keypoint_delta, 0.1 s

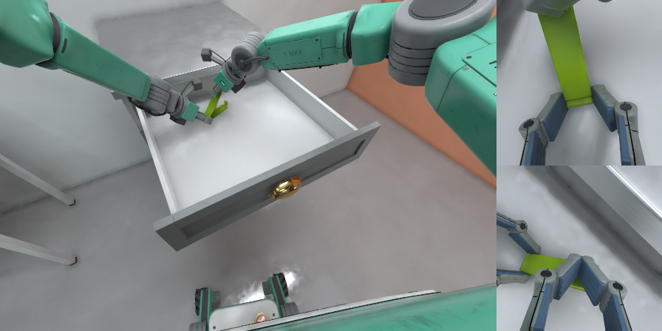R -112 382 598, -55 73 41, 48 -12 87, 0. L -149 450 547, 39 77 51, 80 0 -60, 29. Base. Camera 466, 0 80 61, 100 0 0

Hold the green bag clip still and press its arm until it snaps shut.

R506517509498500496502499503 L500501500495501504505501497 B500500500
